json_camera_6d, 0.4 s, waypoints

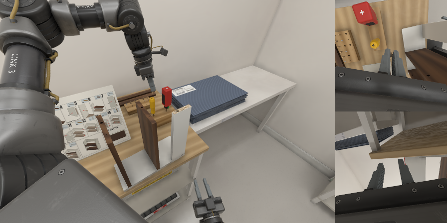R 146 318 629, -16 -65 74, -99 10 -12, 32. L -65 -106 622, 19 72 67, 14 65 -75, 6. Base. Head 32 42. Camera 628, 0 -74 -67
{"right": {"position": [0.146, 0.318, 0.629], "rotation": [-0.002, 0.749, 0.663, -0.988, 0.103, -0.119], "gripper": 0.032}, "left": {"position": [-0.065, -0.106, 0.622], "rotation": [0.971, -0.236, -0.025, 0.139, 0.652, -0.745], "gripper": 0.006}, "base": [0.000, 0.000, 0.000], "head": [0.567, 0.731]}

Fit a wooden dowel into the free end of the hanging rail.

{"right": {"position": [0.146, 0.318, 0.630], "rotation": [-0.002, 0.749, 0.662, -0.988, 0.103, -0.119], "gripper": 0.032}, "left": {"position": [-0.014, -0.073, 0.525], "rotation": [0.926, 0.001, -0.377, -0.299, 0.609, -0.735], "gripper": 0.000}, "base": [0.000, 0.000, 0.000], "head": [0.567, 0.731]}
